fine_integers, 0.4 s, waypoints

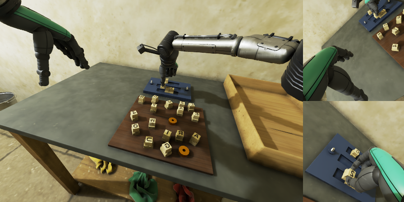R 768 -183 63, 1 -4 -100, 92 -39 3, 6, tips 17 32 124, 16 61 126, 7 45 63, -10 43 56, -22 42 51. L 581 140 196, 0 0 -100, -88 48 0, 96, tips 15 12 123, 21 -106 124, 4 -106 125, -13 -107 122, -28 -104 102. Base. Head -10 14. Camera 261 -17 326, 79 -18 -58, -17 -98 7
76821,-18340,6346,25842,17078,-217,612,1680,3157,12412,1650,6072,12552,679,4466,6275,-1031,4306,5604,-2200,4179,5125,58112,13984,19551,16066,-26978,-71,9600,1509,1199,12309,2107,-10569,12422,400,-10624,12529,-1252,-10687,12156,-2814,-10440,10220,0,0,0,-1824,2484

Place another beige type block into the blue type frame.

76768,-18376,4372,25850,17087,-222,0,1854,5094,11734,1920,4114,11831,675,4368,6394,-1045,4336,5589,-2161,4175,5121,58117,13985,19543,16187,-26930,-30,9600,1509,1199,12309,2107,-10569,12422,400,-10624,12529,-1252,-10687,12156,-2814,-10440,10220,22,21,3,-1858,2493
